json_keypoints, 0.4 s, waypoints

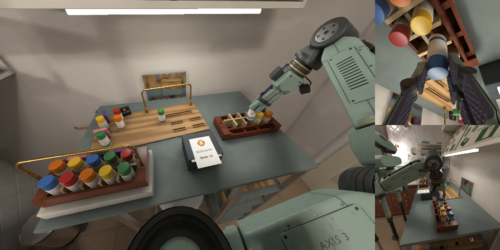R 618 -342 141, 19 38 -91, -90 44 0, 28. Base. Head -8 43. Camera 238 -11 421, 72 -10 -68, -13 -99 0
{"arm": {"points": [595.6, -388.0, 249.7, 639.6, -352.8, 141.1, 596.4, -331.7, 141.1]}, "base": [0.0, 0.0, 0.000], "head": [-0.134, 0.752]}

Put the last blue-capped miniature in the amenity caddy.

{"arm": {"points": [595.9, -387.8, 245.2, 637.8, -351.9, 136.5, 598.5, -332.7, 136.5]}, "base": [0.0, -0.1, 0.000]}
